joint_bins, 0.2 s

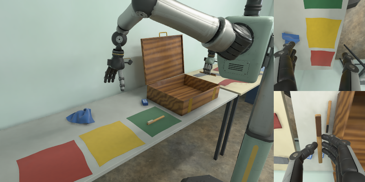R joints 91 90 -111 77 -71 4 -3, 357 -681 168, 0 0 -100, 15 99 0, 9, tips 0 -13 145, 23 14 146, 0 14 146, -23 13 147. L joints 122 40 -132 94 -73 16 118, 569 341 321, 3 14 -99, -94 33 2, 126, tips 0 76 145, 23 -74 147, 0 -74 147, -23 -74 147. Torso joints 844. Base. Camera -56 1012 684, 53 -74 -41, -81 -59 2

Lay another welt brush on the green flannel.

130 134 136 159 121 118 134 0 128 128 128 128 128 128 128 128 128 128 128 128 128 128 128 128 128 128 128 255 128 128 128 128 128 128 128 128 128 128 128 128 128 128 128 128
